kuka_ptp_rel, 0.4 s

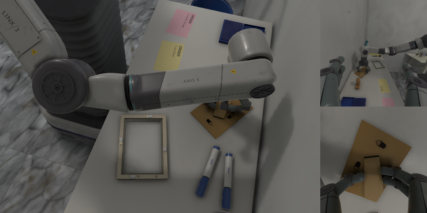R joints 57 32 -43 71 -129 97 27, 627 -245 3, -2 0 -100, -100 10 2, 32, tips 0 -26 129, 12 21 130, -12 25 130. L joints 43 35 -12 104 121 -77 44, 573 118 326, -5 -100 -7, -100 5 7, 126, tips 0 75 145, 12 -74 147, -12 -74 147. Torso joints 236. Camera 547 -648 646, -12 48 -87, 96 28 2

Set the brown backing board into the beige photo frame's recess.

R: PTP_REL {A1 0.19, A2 0.03, A3 0.03, A4 0.18, A5 0.10, A6 0.31, A7 0.11}
R: GRIP(15.8)
R: SET_thumb({thumb_x 0.0, thumb_y 5.6, thumb_z -1.5})
R: SET_index({index_x 0.0, index_y -4.8, index_z -1.7})
R: SET_middle({middle_x 0.0, middle_y -4.8, middle_z -0.8})
